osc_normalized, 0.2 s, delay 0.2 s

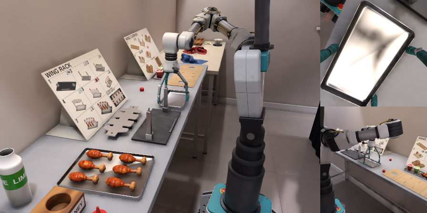R 433 -95 869, 0 0 -100, 98 18 0, 152, tips 0 -88 199, 69 42 201, -67 41 201. Base. Camera -52 1040 1399, 39 -81 -43, -90 -43 0

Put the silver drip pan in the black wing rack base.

[-0.005, 0.027, 0.288, 0.000, 0.000, 0.000, -0.57, 0.000, 0.000, 0.000, 0.008, 0.003, -0.001, -0.007, 0.000, 0.000, 0.000, 0.000, 0.000]
